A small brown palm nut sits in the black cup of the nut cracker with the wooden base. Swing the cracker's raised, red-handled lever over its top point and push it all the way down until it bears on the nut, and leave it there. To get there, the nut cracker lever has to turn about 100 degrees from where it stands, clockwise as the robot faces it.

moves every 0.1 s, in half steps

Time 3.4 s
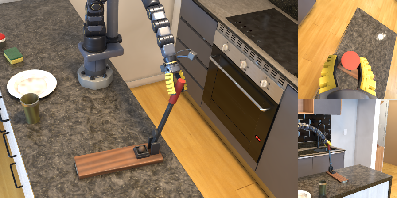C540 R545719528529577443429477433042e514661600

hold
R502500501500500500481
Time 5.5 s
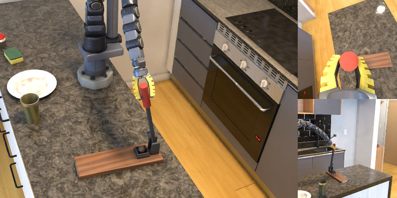C540 R515719519524573436403523491027e498655592

R451514483507530479500
R447518483507530479500
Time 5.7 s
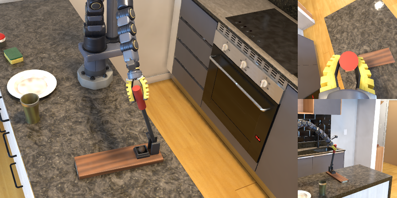C540 R510720517522573435405531502027e494655589

R447522483507530479500
R447524481507530479500e465508472
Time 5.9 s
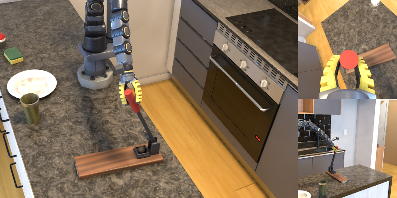C540 R504723515521573434409538514027e489655586

R447528481507530479500
R445532481506530481500
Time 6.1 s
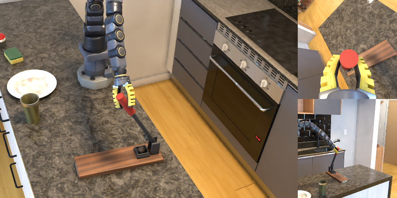C540 R498726513519573434414545525026e485656583

R445538481506530481500
R445542483506528481500
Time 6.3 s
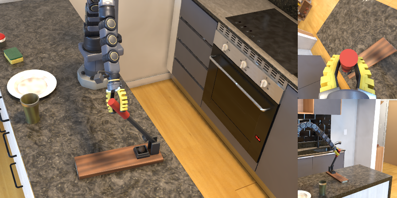C540 R493730511517573433421550535026e478658578

R448546484505526483500
R452550487507526485500
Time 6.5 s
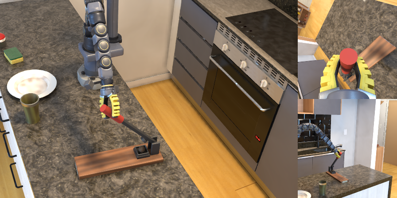C540 R488734510516573434427554542026e467662574

R452558487507526485500
R450572484507530483500
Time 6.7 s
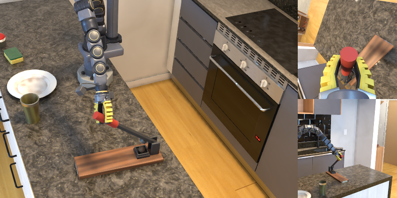C540 R482741508513574434436557552026e459669571

R452582485509530484500
R456590486509530484500
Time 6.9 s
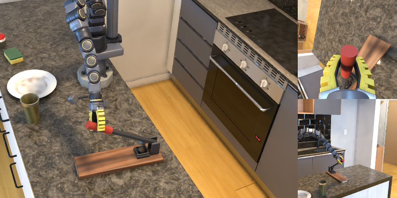C540 R477750506510575435447559560026e453678568

R462594488509530484500
R471588493510526488500e503564478
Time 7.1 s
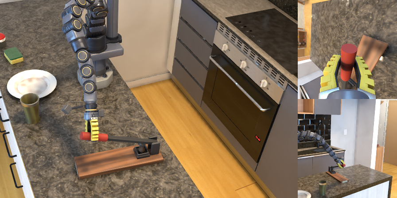C540 R473761505507577437458560568025e451687567

R480572496509520492500e513548477
R489556496506516494500e513540485
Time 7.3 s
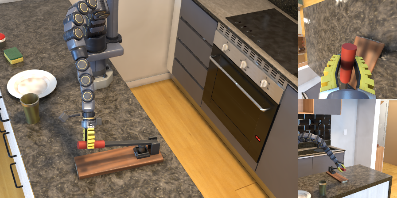C540 R471767505505579438463559572026e452693564

R494542498504512495500
R497528497501508496500
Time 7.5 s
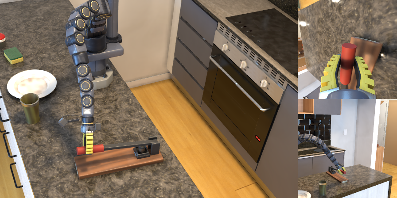C540 R469774504503580440469558576026e454697563

R499518497501504496500
R500512500503502499500
